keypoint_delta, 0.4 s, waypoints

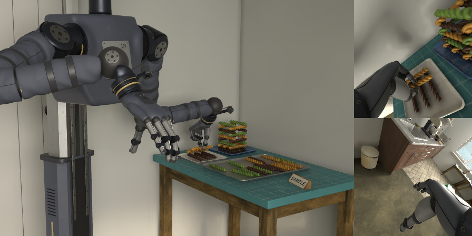R -50 257 1095, 0 100 0, 82 0 -57, 96, tips 15 -12 123, 21 106 124, 4 106 125, -13 107 122, -28 104 102. L 112 486 2176, 0 100 0, 54 0 -84, 3, tips 15 -33 124, 16 -58 125, 6 -45 63, -10 -42 56, -22 -42 51. Base. Camera 541, 0 16 99, 100 0 0

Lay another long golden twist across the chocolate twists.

R500500500 L500520500498499504503500496t501497500i501503500m500500501r500500500l501501501 B500500500
